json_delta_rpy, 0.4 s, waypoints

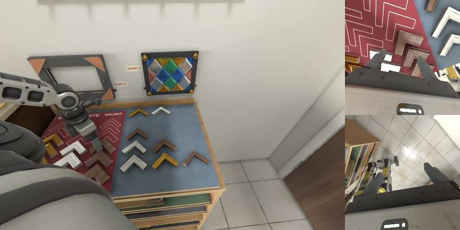R 272 -375 360, 0 0 -100, 0 -100 0, 110. L 212 494 89, 0 0 -100, -5 -100 0, 85. Base. Head 35 43. Camera 108 48 545, 60 42 -68, 57 -82 0

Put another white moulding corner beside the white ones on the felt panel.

{"right": {"position": {"x": 0.1, "y": 0.1, "z": -0.2}}, "left": {"position": {"x": 54.3, "y": -153.4, "z": -10.3}, "rotation": {"roll": -0.3, "pitch": 0.3, "yaw": 1.6}}}
